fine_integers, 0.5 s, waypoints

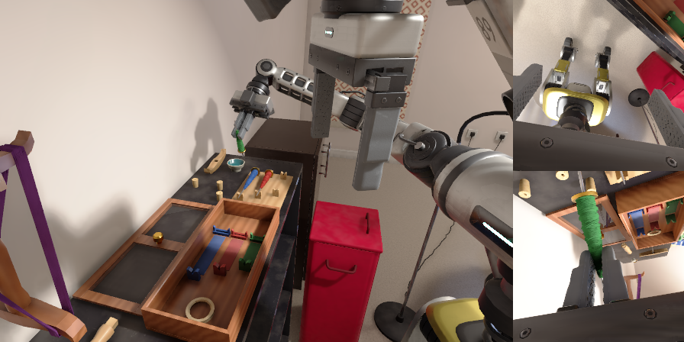R 403 -541 169, 47 58 -66, -81 59 -5, 9. L 340 -22 346, 0 0 -100, 0 -100 0, 110. Base. Camera 464 246 469, -12 -88 -47, -99 14 0
40291,-54089,16862,-10829,20696,4230,935,34046,-2180,34591,31380,13,32,11000,0,0,0

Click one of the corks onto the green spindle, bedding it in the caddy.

45949,-55501,15062,-8572,18218,5600,0,34093,-2194,34566,31386,14,19,11000,67,2,4
